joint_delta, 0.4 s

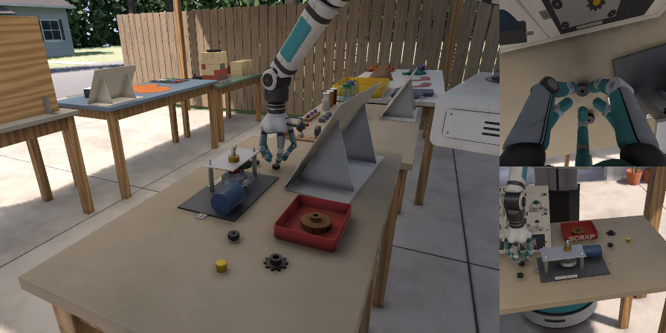R joints 8 61 78 0 40 -40, 675 -80 46, 0 0 -100, 84 54 0, 36, tips 0 -26 147, 25 -8 146, 15 21 146, -15 21 146, -25 -8 147. Torso joints 832. Camera 44 775 438, 61 -70 -37, -76 -65 -3

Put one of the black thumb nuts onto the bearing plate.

R501525485500489498499t500501500i500500500m500500500r500500500l500500500
